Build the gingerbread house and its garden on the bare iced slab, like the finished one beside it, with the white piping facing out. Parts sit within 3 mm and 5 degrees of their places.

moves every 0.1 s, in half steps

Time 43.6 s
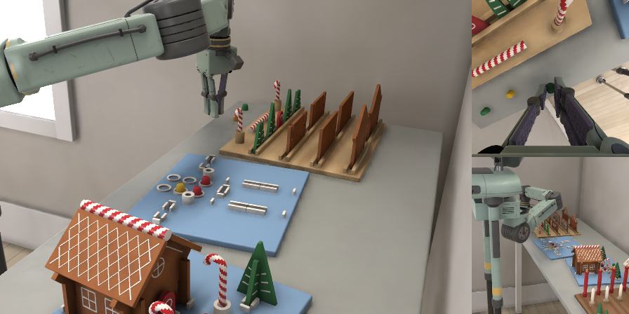C524 R490603553500600501423501436014e477540466

R476488398
R475492395499498502500
R474492396
R474492396498498503500
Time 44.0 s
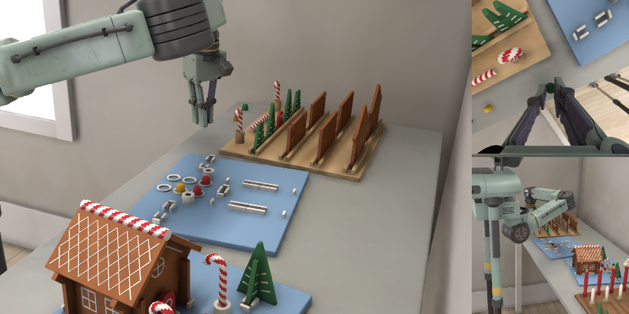C524 R485602533501600501424501435014e479535442

R474492399e492492403
R476494398499498502500
R476494398
R475492395497498500500
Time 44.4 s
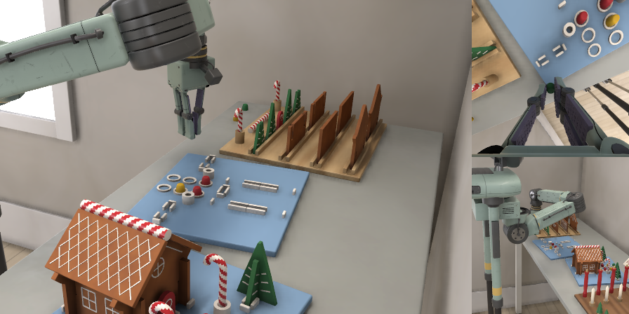C524 R478600508500600501425501434014e475532420

R474492396
R474494396499498502500e460502398
R477498399
R478504402499498502500
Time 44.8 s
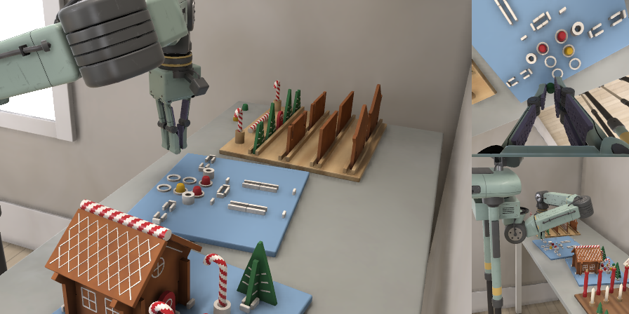C524 R473599485501600500426501433014e466531398

R479518410
R482530428499498502500
R489534459
R496532482
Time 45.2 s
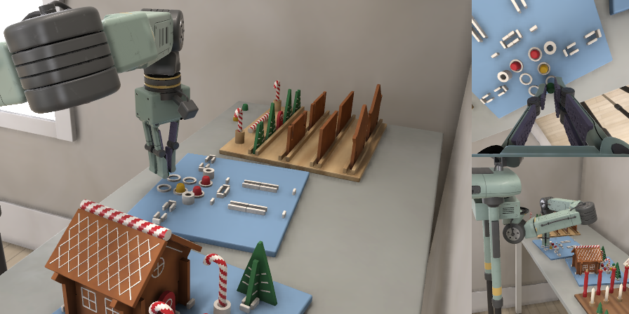C524 R470605472500600500426500432014e457535383

R499522494
R500514500
R499508502
R500504500
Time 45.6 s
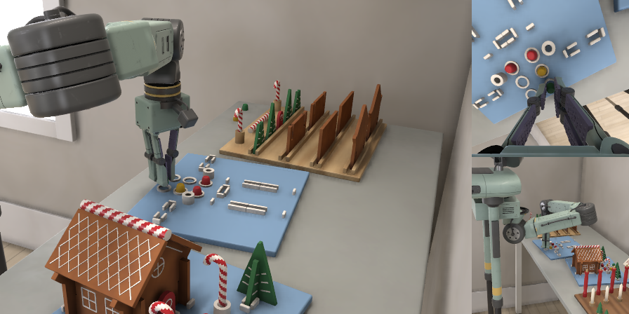C524 R469608472500600500426500432014e457536383

R500502500
hold
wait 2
R500504500
R500508500
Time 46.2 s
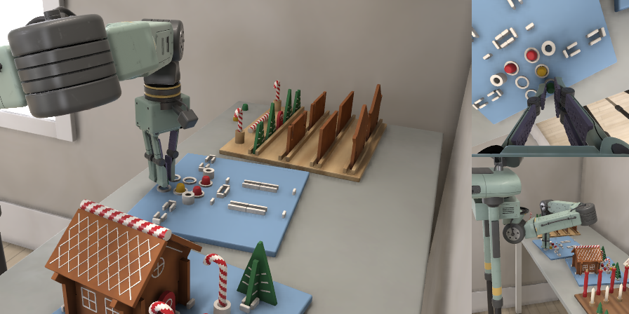C524 R470608472500600500426500432014e457536383

R500510500
R500508500
R500506500
R500504500
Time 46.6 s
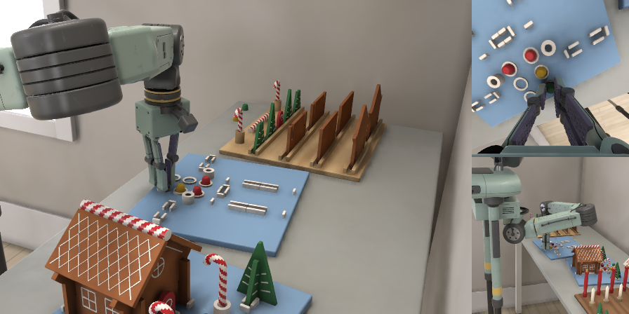C524 R470610472500600500426500432014e457537383

R500504500
hold
hold
hold
R500500500500500500510
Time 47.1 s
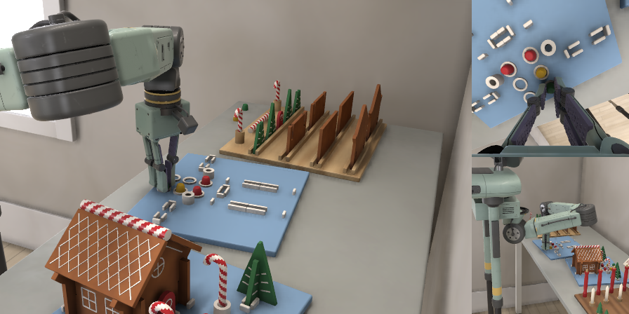C524 R469611472500600500426500432014e458537383

hold
hold
hold
hold
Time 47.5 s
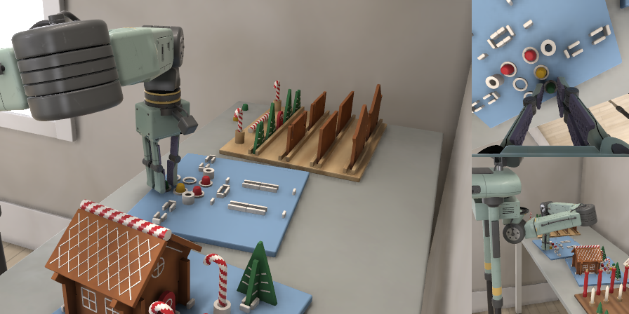C524 R469611472500600500426500432024e458537383

hold
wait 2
R500484500
R500468500e494490498
R500462500e494490498
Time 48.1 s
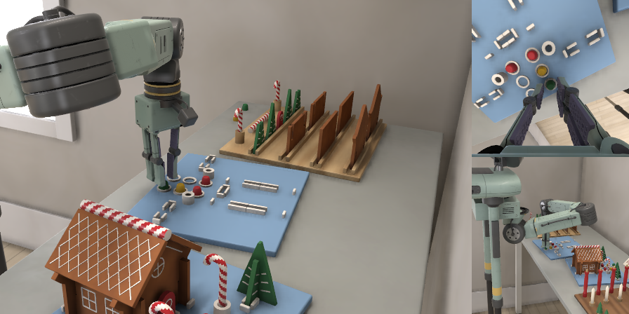C524 R469606472500600500426500432024e457536383

R500466500
R500478500
hold
hold
hold
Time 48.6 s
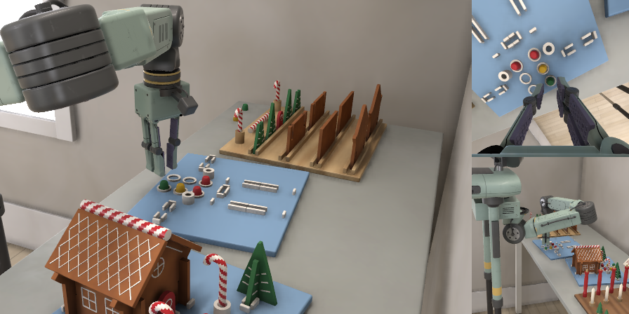C524 R469602472500600500426500432024e456534383

hold
B499503500
B498507500
B498511500
B498514500
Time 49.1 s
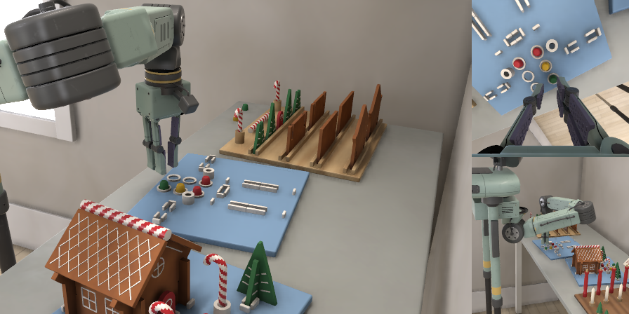C524 R470602474500600500426500432024e456534386

B497517500
B496521499
B496524499
B495526500
